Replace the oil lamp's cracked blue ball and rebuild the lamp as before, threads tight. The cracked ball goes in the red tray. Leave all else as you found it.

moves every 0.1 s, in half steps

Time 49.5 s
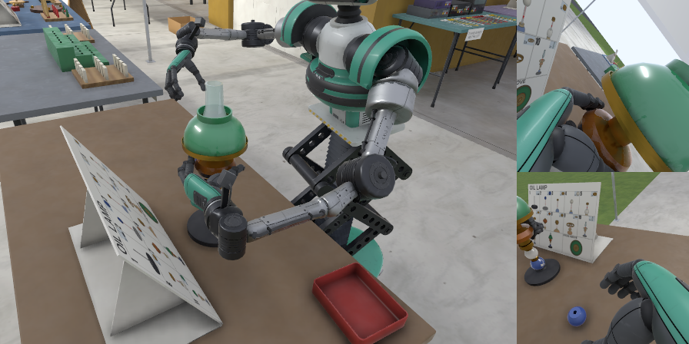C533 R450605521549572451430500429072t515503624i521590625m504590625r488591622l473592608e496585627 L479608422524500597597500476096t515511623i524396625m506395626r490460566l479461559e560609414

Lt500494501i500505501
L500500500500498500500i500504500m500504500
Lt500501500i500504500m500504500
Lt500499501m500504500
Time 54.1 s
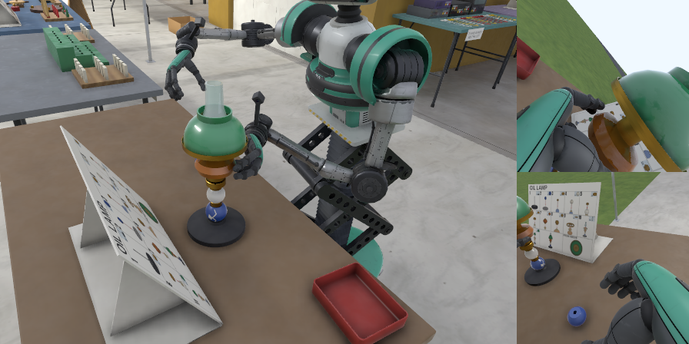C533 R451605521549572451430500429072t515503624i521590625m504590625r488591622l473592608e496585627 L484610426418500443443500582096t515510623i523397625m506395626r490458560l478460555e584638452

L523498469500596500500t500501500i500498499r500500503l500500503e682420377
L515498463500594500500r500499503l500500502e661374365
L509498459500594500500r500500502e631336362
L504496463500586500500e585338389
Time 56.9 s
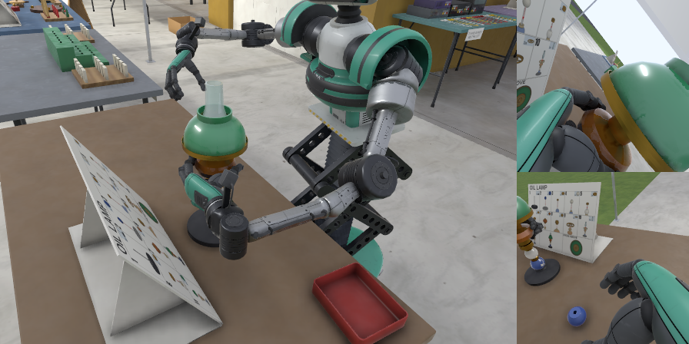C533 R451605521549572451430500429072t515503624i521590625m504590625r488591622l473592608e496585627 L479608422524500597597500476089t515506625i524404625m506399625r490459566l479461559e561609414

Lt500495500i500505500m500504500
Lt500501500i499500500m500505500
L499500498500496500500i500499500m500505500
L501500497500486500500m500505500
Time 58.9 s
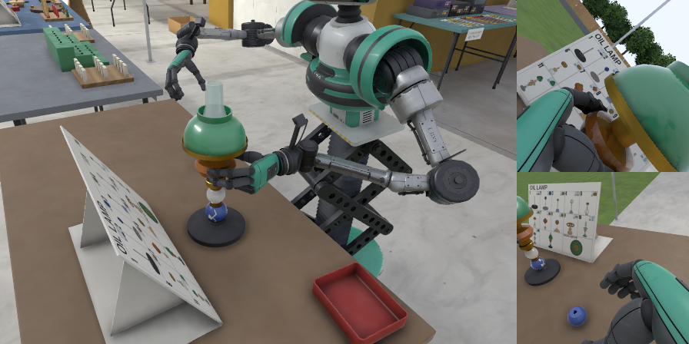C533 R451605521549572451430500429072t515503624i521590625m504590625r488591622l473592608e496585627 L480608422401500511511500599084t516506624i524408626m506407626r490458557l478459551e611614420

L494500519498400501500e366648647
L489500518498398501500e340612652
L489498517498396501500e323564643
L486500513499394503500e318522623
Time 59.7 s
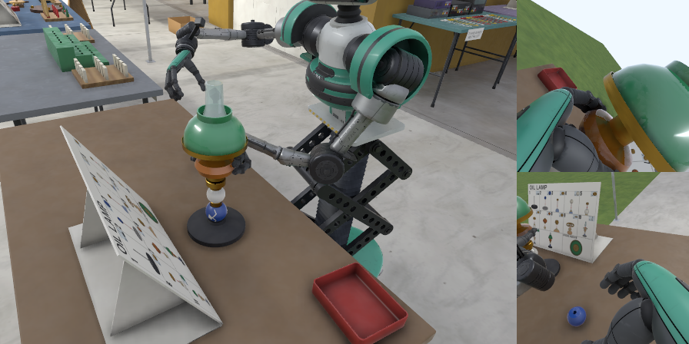C533 R450605521549572451430500429072t515503624i521590625m504590625r488591622l473592608e496585627 L480610423470500405405500530083t514503625i524405625m506405625r489457556l478458551e551632467

Lt500487501i499508501m501508500e469484538
L499500496499494498500
L501500497
hold
L499500498498500501500t500490502i499506501m501505501
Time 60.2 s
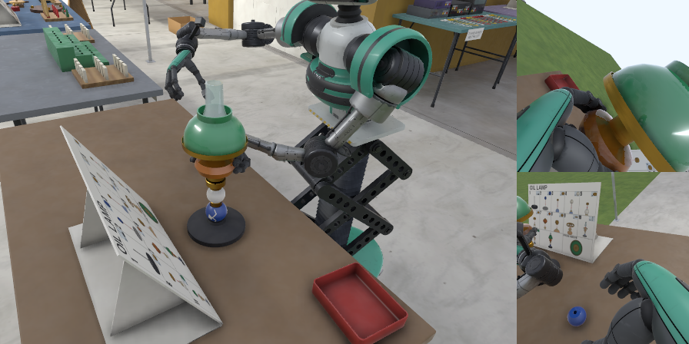C533 R451605521549572451430500429072t515503624i521590625m504590625r488591622l473592608e496585627 L480610423475501403403500525083t515504625i524406625m506405625r489457556l478458551e547630472

Lt500497501i500502500m500502500
Lt500501500i500499500m500499500
Lt500501500i500499500m500499500
L502498499500504500500t500501500i500498500m500498500
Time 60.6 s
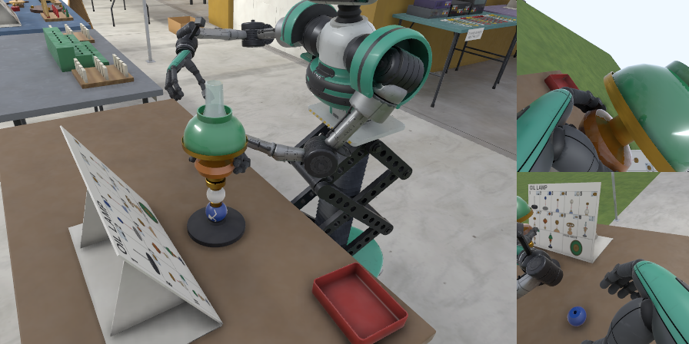C533 R451605521549572451430500429072t515503624i521590625m504590625r488591622l473592608e496585627 L480610423475500403403500525087t514506625i524404625m505403625r489457556l478458551e547630472

L504498505500514500500t500502500i500498500m500498500e523512486
L510500511500526500500t500505499i500493500m500493500r500501501l500501501e543522466
L519502513499552498500t501506498i500495500m501492500r500502504l500500503e588538447
L528502507501576497500t501503499i500494499r500501503l500501504e634544435
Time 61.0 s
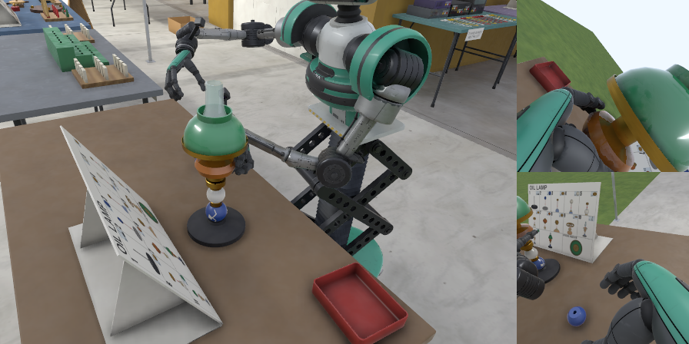C533 R450605521550572451430500429072t515503624i521590625m504590625r488591622l473592608e496585627 L481610425450500414414500550096t515511623i524398625m506396625r490459559l478459553e556634466

L535500498501594497500r500501507l501502506e674530415
L539498489500600500500e694496387
L533498480500600500500l501501502e693456366
L524500471500596500500r500500502l500500502e681420375
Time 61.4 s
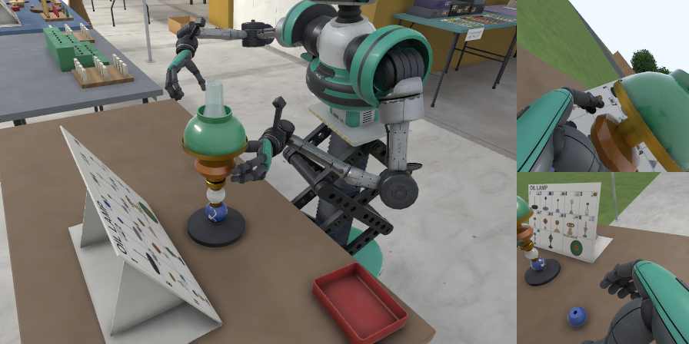C533 R451604521549572451430500429072t515503624i521590625m504590625r488591622l473592608e496585627 L485610425409500458458500591096t515511623i524395624m506394625r490459564l478461558e593635445

L515500463500594500500r500500502e660376369
L509498459498594501500e631336369
L504496463500586500500l501500501e586338392
L500496470502570499500e543382435
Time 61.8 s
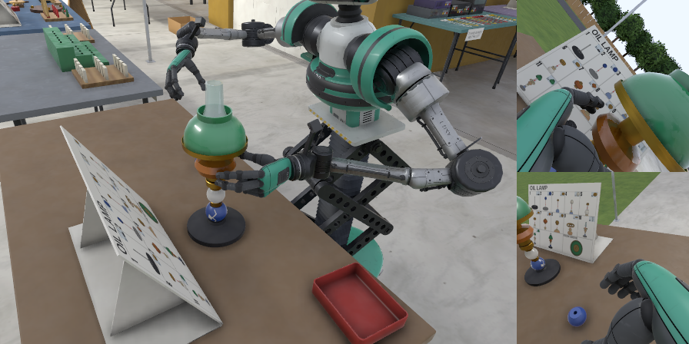C533 R451604521549572451430500429072t515503624i521590625m504590625r488591622l473592608e496585627 L487609422404499529529500596096t515511623i524395624m506394625r490459566l478461559e620606420

L496498476500554500500e521456482
L491498480500550500500e510530528
L490500478499548498500e489594567
L490502476499550496500e456610570
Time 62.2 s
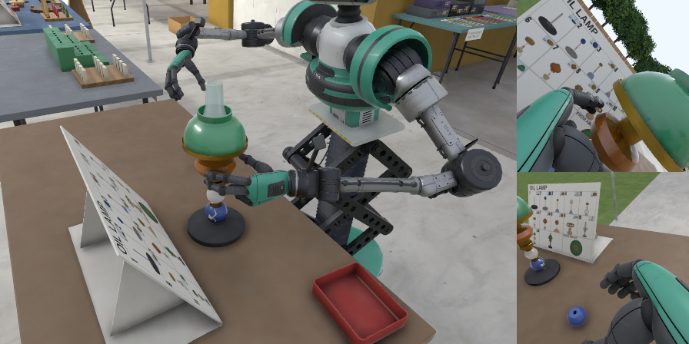C533 R451605521549572451430500429072t515503624i521590625m504590625r488591622l473592608e496585627 L486608419421500561561500579096t515511623i524395624m506394625r490459566l479461560e622609424

L487502481499554498500e431582534
L484498484500558500500e418540490
L481500487500560500500e408510460
L475498494500568500500e390492443
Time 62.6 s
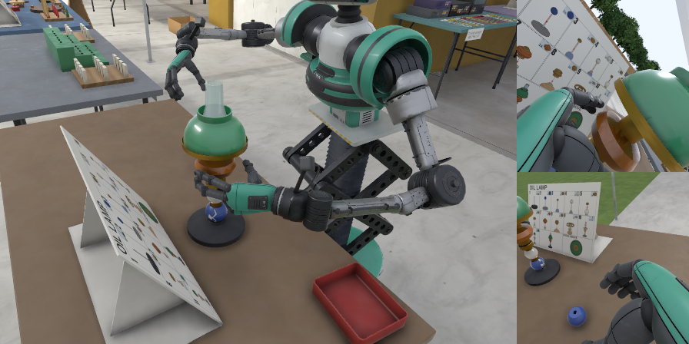C533 R450605521549572451430500429072t515503624i521590625m504590625r488591622l473592608e496585627 L484608417452500588588500548096t515511623i524395624m506394625r490459566l479461560e606620424

L468496500500574500500e367480440
L468496505500576500500e350470450
L470496512497578499500e342456463
L476494517497570499500e349450480
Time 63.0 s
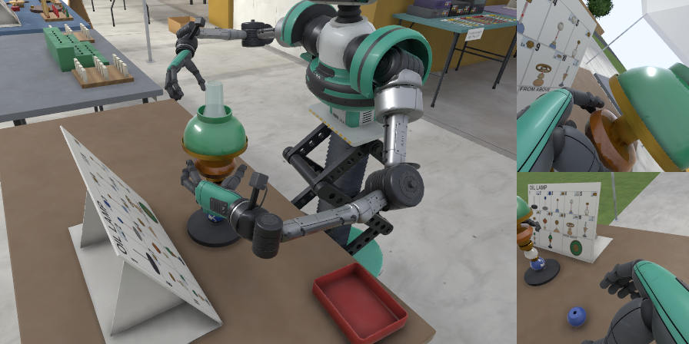C533 R450605521549572451430500429072t515503624i521590625m504590625r488591622l473592608e496585627 L479608419504499600600500496096t515511623i524395624m506394625r490459566l479461560e577614414

L486494520497554499500
L494494519498534501500
L499498511498516501500
hold
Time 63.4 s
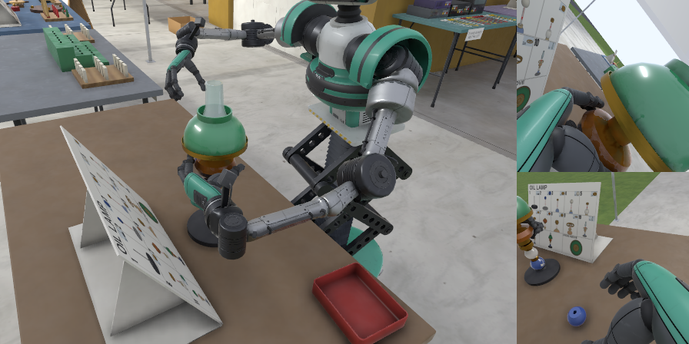C533 R450605521549572451430500429072t515503624i521590625m504590625r488591622l473592608e496585627 L479608422524500597597500476096t515511623i524395624m506394625r490459566l479461560e560608414

hold
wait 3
Lt500492501i500507501m500504500
Lt500491501i500508501m500505500
Li500507501m500505500
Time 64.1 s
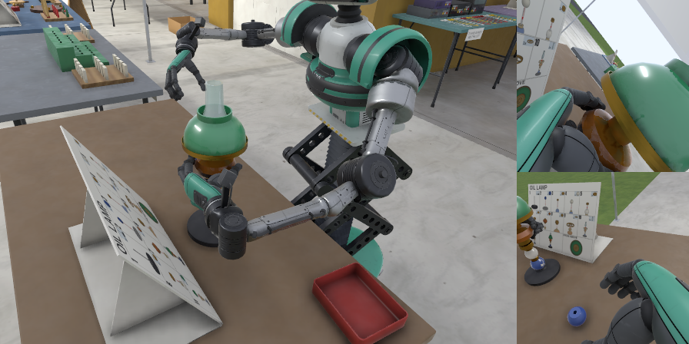C533 R451605521549572451430500429072t515503624i521590625m504590625r488591622l473592608e496585627 L479608422524500597597500476089t516504624i524402625m506398625r490459566l479461560e560608414

L500500500500498500500t499499500i500505500m500505500
Li500505500m500505500
L500500500500496500500m500505500
L502500499500488500500i500499500m500505500
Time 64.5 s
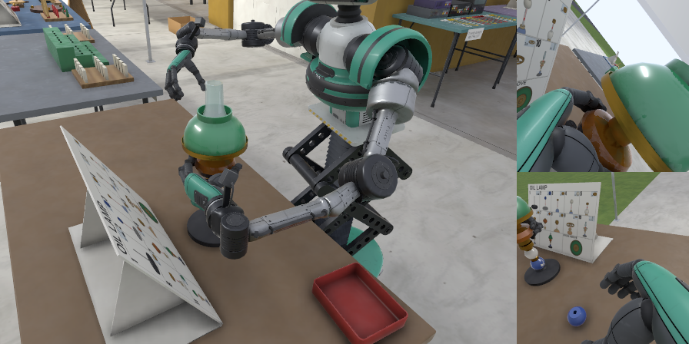C533 R450605521549572451430500429072t515503624i521590625m504590625r488591622l473592608e496585627 L479608422522500598598500478086t515506624i524406625m506404625r490459566l479461560e561609414

L506500498500474500500m500505500
L512502498501450502500m500505500e618528493
L516502499501430502500t500493501i499503500m500501500e659526501
L519500500503418501500t500487502i499507501m500503500r500500498l500500498e670518514
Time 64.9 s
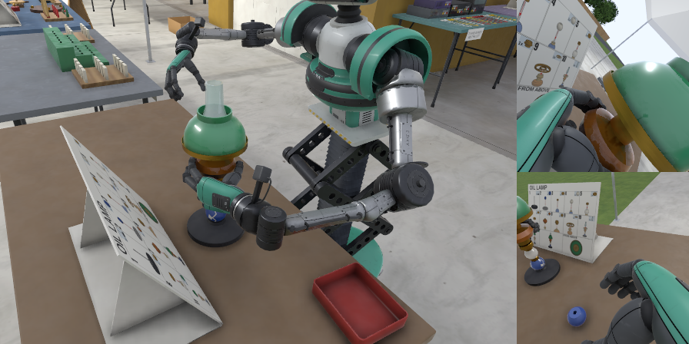C533 R450605521549572451430500429072t515503624i521590625m504590625r488591622l473592608e496585627 L479608421485501599599500515085t515505624i524404625m506405625r490459566l479461560e582613413

L520498502503416501500t501482502i499509501m500507500r500500497e659506526
L518500502500418500500i499509501m500508500l501500497
L514500504500422500500t501485501i499510501m500509500r500500497
L512498504501426502500r500500497l501499498
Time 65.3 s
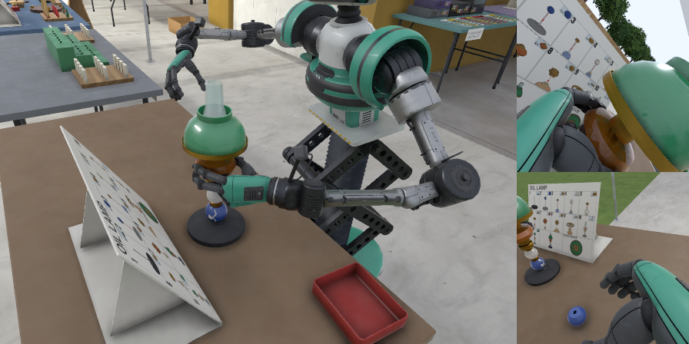C533 R450605521549572451430500429072t515503624i521590625m504590625r488591622l473592608e496585627 L480608422435501576576500565083t515503624i524404625m506405625r490460563l479460557e609613419

L512496504501430502500l500500498
L510494505501430504500r500500497l500500498e528442471
L509496508501428504500e501492496
L507498508501424502500r500499497l500499498e479568545
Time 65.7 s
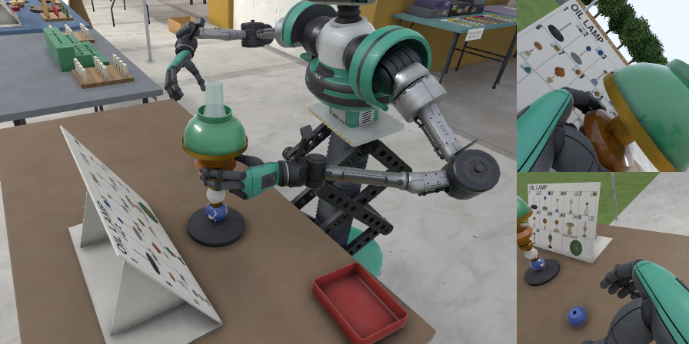C533 R450605521549572451430500429072t515503624i521590625m504590625r488591622l473592608e496585627 L480608422409499541541500591083t514504624i524406626m505406626r490460560l479460554e616605417

L504498511500416500500e448624590
L501498515500404500500e406648627
L498496518500396500500t502482502i500506500m501505499r500499498l500499498
L492496520499394503500
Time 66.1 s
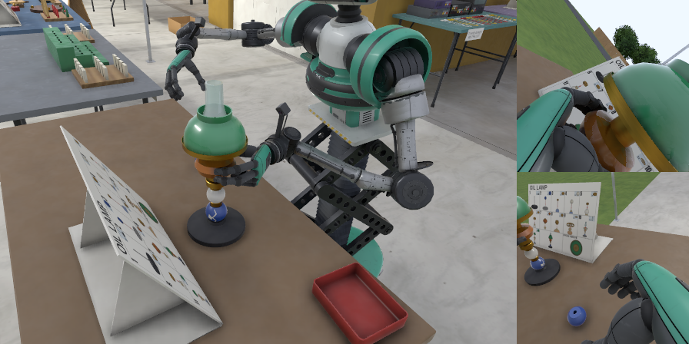C533 R450605521549572451430500429072t515503624i521590625m504590625r488591622l473592608e496585627 L480609422405501468468500595083t514505624i524407626m505408625r490458557l478459552e599632440

L490496520499394503500e316552618
L487496517499394503500e311510590
L485494511499400503500t502482502i499506501r500499499e322478573
L486494509499410503500e345458561
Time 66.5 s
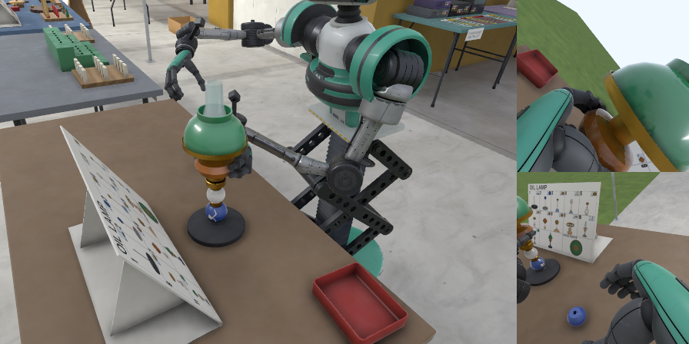C533 R450605521549572451430500429072t515503624i521590625m504590625r488591622l473592608e496585627 L480610423443500418418500557083t514504624i524406625m505406625r490458556l478458551e563636461

L489494506499434503500e388458557
L492494503501458502500t504484502i499508501m501507500e431470557
L498496501500480500500e467484541
L500496500
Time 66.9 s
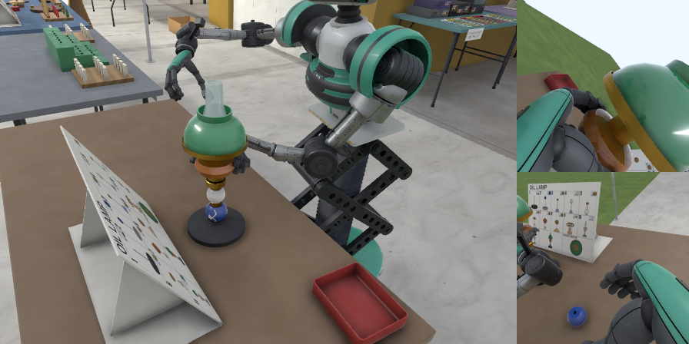C533 R450605521549572451430500429072t515503624i521590625m504590625r488591622l473592608e496585627 L480610423475500403403500525083t513503624i523405625m505405625r490457556l478458551e547630471

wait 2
Lt504488501i500506500m501506500
L500498500t501496501i500502500m500502500
Lt500501500i500499500m500499500
L503498501500502500500t500501500i500499500m500499500
L504498507500512500500t500502500i500498500m500498500e521512487
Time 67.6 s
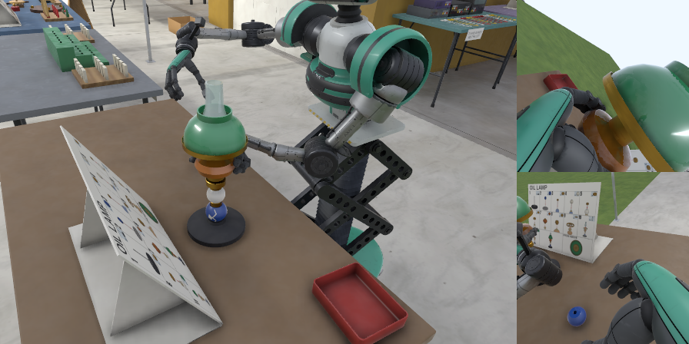C533 R450605521549572451430500429072t515503624i521590625m504590625r488591622l473592608e496585627 L480610423474500404404500526086t512505624i523404625m504404625r490457556l478458551e547630472

L509500514500528500500t501502500i500498500m500498500e544524468
L519502513501554497500t501505499i500493500m501493500r500501501l500501501e589538446
L528502507501576497500t502505499i500495500m502490500r500503503l500501504e636542435
L535502498499592498500i500496500m502492500r500502506l500501503e674530415
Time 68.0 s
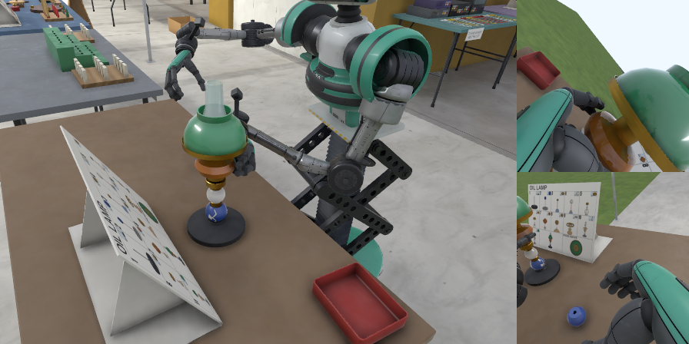C533 R450605521549572451430500429072t515503624i521590625m504590625r488591622l473592608e496585627 L482610426443500418418500557096t513509624i523397625m505397625r490459557l478459552e564637462

L539500491500600500500t502502500i500498500m501497500r500501504l501501505e694498387
L533498480500600500500r500500503l501501504e693456366
L523498469500596500500i500499500m500501500r500500502l501501504e681420375
L516498461500594500500r500500502e661376371
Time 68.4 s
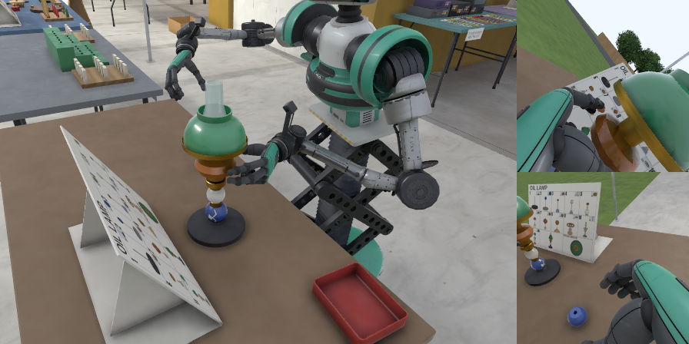C533 R451604521549572451430500429072t515503624i521590625m504590625r488591622l473592608e496585627 L486609424403500474474500597096t515511623i523396625m506394625r490460562l479461558e602630439

L512498460500594500500r500500502e633338368
L505496465500586500500r500500502l500500501e585338391
L499498471502570499500r500500502e543384435
L493496475500556500500r500500502e522456484
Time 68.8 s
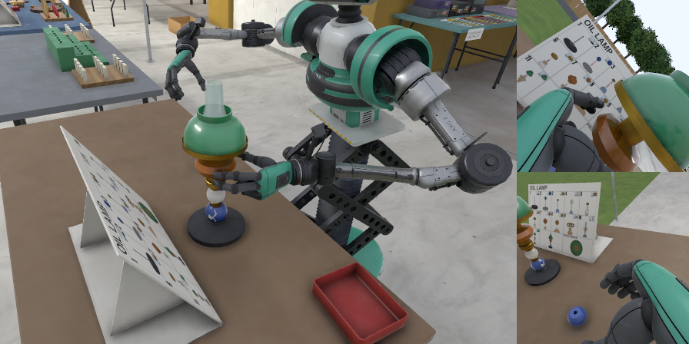C533 R451605521549572451430500429072t515503624i521590625m504590625r488591622l473592608e496585627 L486608421408499538538500592096t515511623i524395625m506394625r490460565l478461559e622601418

L492496477499550498500e508532531
L490500478499550498500e487594568
L488502479499554498500e452608565
L485506480499556498500e427578527
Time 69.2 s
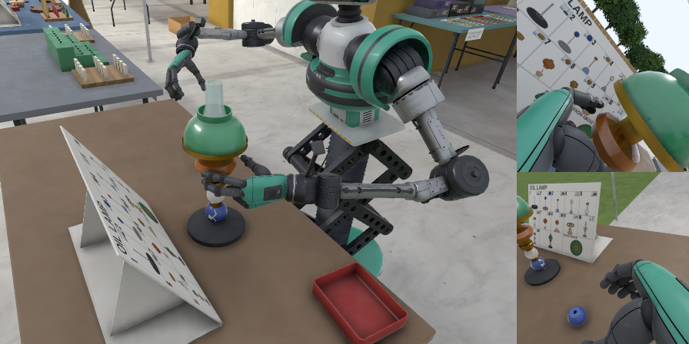C533 R451605521549572451430500429072t515503624i521590625m504590625r488591622l473592608e496585627 L485608419424500566566500576096t515511623i524395625m506394625r490460566l479461559e619614427

L483502482500558500500
L479498488500562500500
L473496496500570500500
L469496502500574500500
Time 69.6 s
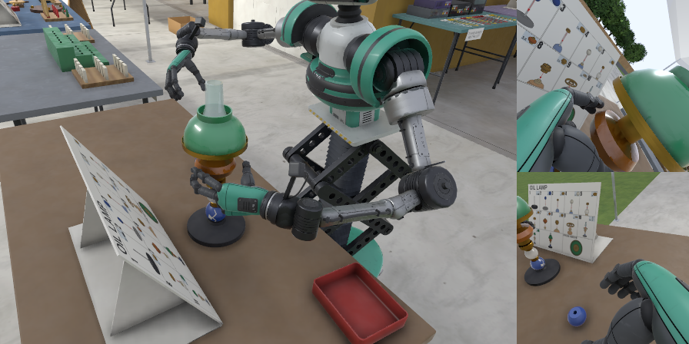C533 R451605521549572451430500429072t515503624i521590625m504590625r488591622l473592608e496585627 L483608417460500592592500540096t515511623i524395625m506394625r490460566l479461559e599619420

L468496507500576500500
L470496512497578499500e340454466
L479494518497568499500e356450481
L487492519497550499500
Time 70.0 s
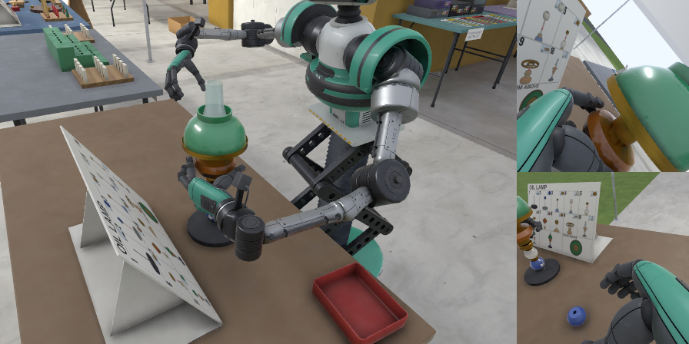C533 R450605521549572451430500429072t515503624i521590625m504590625r488591622l473592608e496585627 L479608420515499599599500485096t515511623i524395625m506394625r490460566l479461559e568611413

L495496516498530501500
L499498509498514501500
hold
hold
Lt500498501i500505501m500503500
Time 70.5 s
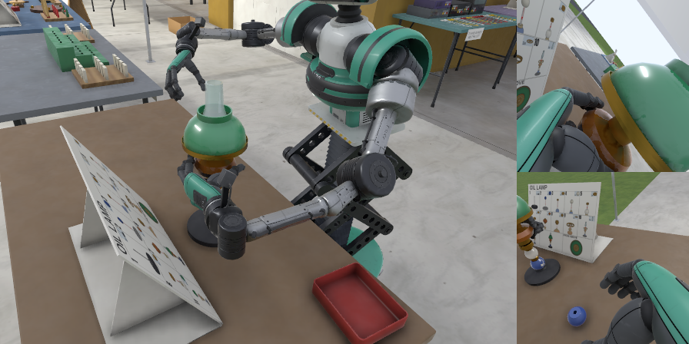C533 R451605521549572451430500429072t515503624i521590625m504590625r488591622l473592608e496585627 L479607422525500597597500475096t515511623i524395625m506394625r490460566l479461559e560608414

L502500499500498500500t500496501i500507501m500506500
Lt500495501
Lt500495501i500505500m500506500
Lt500499500i500504499m500506500
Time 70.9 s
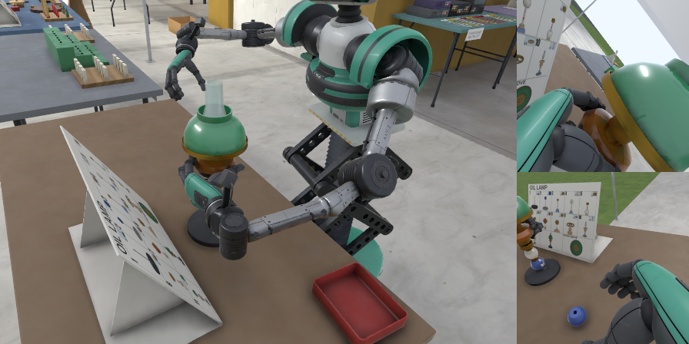C533 R451605521549572451430500429072t515503624i521590625m504590625r488591622l473592608e496585627 L479608421524500597597500476093t515509624i524402626m506400625r490460566l479461559e560608414

L499500503500498500500i500499500
Li500501500m500501500
L501500502500496500500t500492503i500503501m500502501
L503500501500488500500t499486504i500507501m500504501r500500497l500500497
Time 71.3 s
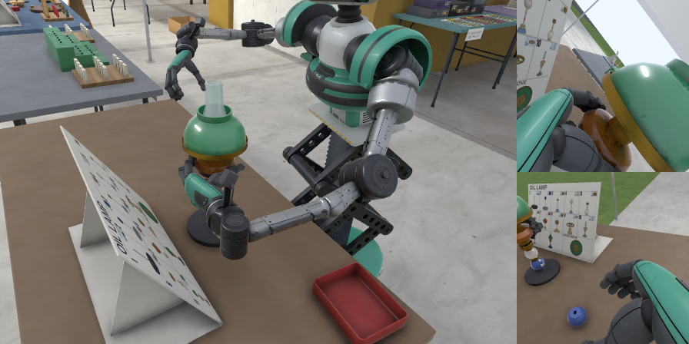C533 R450605521549572451430500429072t515503624i521590625m504590625r488591622l473592608e496585627 L479608421523500597597500477091t516509624i524403625m506403625r490460566l479461559e561608414

L506500500500474500500t499483504i500508501m500507500l501500497
L510502499500450500500m500507500r500500497
L513502502501430502500t498488502i499508501m500508500r500500497l501499498
L516502503501418502500r500500497l501499498
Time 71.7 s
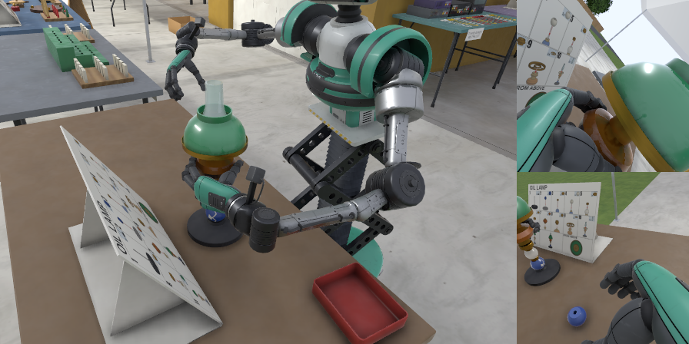C533 R451605521549572451430500429072t515503624i521590625m504590625r488591622l473592608e496585627 L479607421492500600600500508085t517505625i524405626m506405626r490460562l479461556e581614414

L518502504500414500500l500500498
L516502505500418500500r500500497l500500498
L514502504501430502500
L511502502501442502500t496490502r500499497l500499498
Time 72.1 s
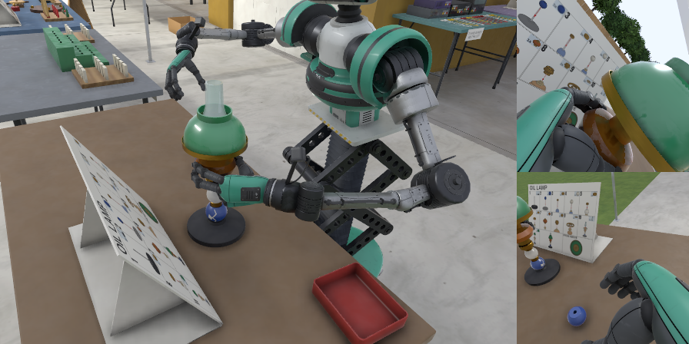C533 R450605521549572451430500429072t515503624i521590625m504590625r488591622l473592608e496585627 L480608422441501581581500559084t517504626i524404626m506404626r490460559l479460554e608616422

L509500501501446502500
L510498503501448502500
L510498503501446504500t496488502m501506500r499499499l500499498e517398433
L508498504499444504500e495446460
